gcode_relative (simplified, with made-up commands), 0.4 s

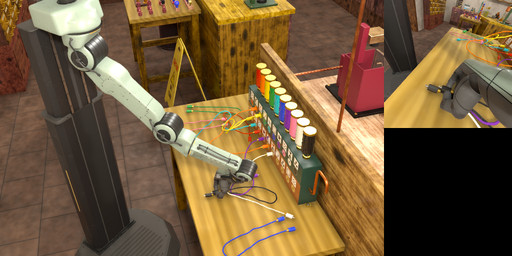R 494 193 -2, -20 -31 -93, -73 68 -7, 2, tips 23 38 127, 25 66 130, 8 52 85, -13 49 75. Base. Camera 1251 -810 1331, -52 60 -61, 78 62 -6

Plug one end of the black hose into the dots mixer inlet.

G91 G1 X0.3 Y1.0 Z13.8 A0.0 B0.0 C0.0 S0.0
M100 (index) -0.1 -2.7 -0.8
M100 (middle) 0.1 0.1 -3.8
M100 (ring) 0.0 1.0 -2.6
